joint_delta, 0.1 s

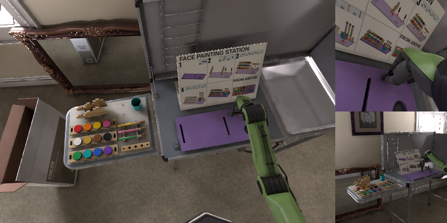R joints 50 23 70 -88 25, 669 -408 855, 0 0 -100, 78 -63 0, 8, tips 15 30 125, 15 62 126, 6 44 74, -10 40 66. Torso joints 564. Base. Camera 480 49 1691, 37 -17 -91, -46 -89 -2

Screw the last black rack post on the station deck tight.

R500500500500500492t500507498i501493498m500500500r500500500 B500500500
